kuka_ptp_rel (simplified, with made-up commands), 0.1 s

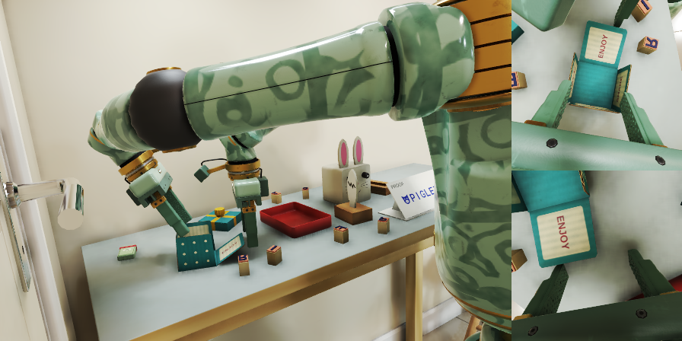R joints 100 -6 -105 71 119 -90 63, 495 85 32, 0 0 -100, 65 -76 0, 75. L joints 97 27 -92 55 153 -116 -75, 575 187 81, -37 -30 -88, -63 77 0, 61. Torso joints 235. Base. Camera 82 654 313, 55 -81 -21, -84 -54 -9

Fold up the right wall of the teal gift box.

R: PTP_REL {A1 0.19, A2 0.11, A3 0.27, A4 0.25, A5 -0.85, A6 0.72, A7 0.13}
L: PTP_REL {A1 -0.05, A2 -0.08, A3 0.01, A4 -0.07, A5 -0.06, A6 0.05, A7 -0.03}
